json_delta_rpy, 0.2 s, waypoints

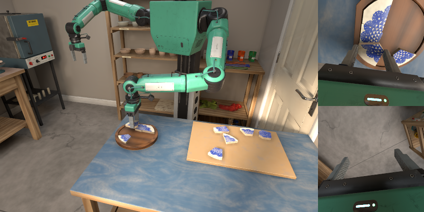R 421 -573 240, 0 0 -100, 0 100 0, 110. L 591 53 53, 1 0 -100, 93 37 1, 60. Base. Camera 1214 635 611, -72 -50 -48, -56 83 -1

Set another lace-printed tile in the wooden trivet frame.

{"right": {"position": {"x": -0.3, "y": 0.6, "z": 0.1}, "rotation": {"roll": 0.0, "pitch": -0.1, "yaw": 0.0}}, "left": {"position": {"x": 7.0, "y": -17.1, "z": -2.0}, "rotation": {"roll": 0.1, "pitch": 0.1, "yaw": -2.5}, "grip": 0.50}, "base": {"forward": 0.0, "left": -0.1, "turn_left": 0.0}}
